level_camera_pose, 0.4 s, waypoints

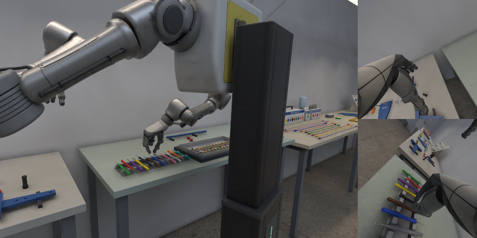R -121 336 978, -13 98 18, -91 -4 -42, 1, tips 17 38 133, 17 62 134, 6 47 80, -11 43 71. L -438 87 787, 0 100 0, 77 0 -64, 104, tips 9 10 133, 25 -112 135, 6 -113 135, -11 -113 131. Base. Camera 1261, 0 18 98, 100 -2 0
R470584494487598518409496458001t500500500i500500500m500500500r500500500 L390522447500600500577500436104t500500500i500500500m500500500r500500500 B500500500

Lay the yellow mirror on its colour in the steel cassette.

R459589485483597517418496443004t499498501i499503501m500500501r500500501
